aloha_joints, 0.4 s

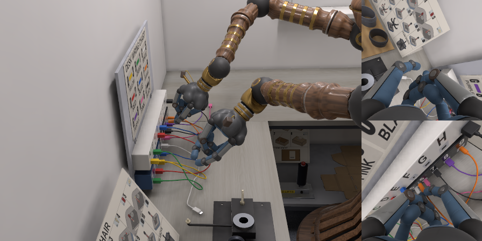R joints 24 103 -109 102 56 -61 -90, 826 -2 146, 65 5 -76, -76 -6 -65, 0, tips 0 27 137, 10 11 175, 0 -26 94, -9 11 175. L joints 71 108 -98 136 45 -79 -74, 672 412 244, 68 38 -63, 55 31 77, 0, tips 0 -27 137, 17 0 179, 0 26 93, -17 0 179. Torso joints 189. Base. Camera 508 1443 962, 17 -85 -49, -98 -17 -6
[1.244, 1.890, -1.711, 2.370, 0.790, -1.386, -1.299, 0.00, 0.000, -0.027, 0.137, 0.017, 0.000, 0.179, 0.000, 0.026, 0.093, -0.017, 0.000, 0.179, 0.413, 1.806, -1.906, 1.788, 0.969, -1.067, -1.572, 0.00, 0.000, 0.027, 0.137, 0.010, 0.011, 0.175, 0.000, -0.026, 0.094, -0.009, 0.011, 0.175, 0.189, 0.000, 0.000, 0.000]

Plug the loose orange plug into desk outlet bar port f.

[1.244, 1.890, -1.711, 2.370, 0.790, -1.386, -1.299, 0.00, 0.000, -0.034, 0.122, 0.018, -0.001, 0.178, 0.000, 0.024, 0.109, -0.017, 0.000, 0.179, 0.421, 1.796, -1.919, 1.826, 0.830, -1.080, -1.489, 0.00, 0.000, 0.035, 0.121, -0.010, 0.009, 0.161, 0.000, -0.025, 0.110, 0.010, 0.009, 0.161, 0.189, 0.000, 0.000, 0.000]
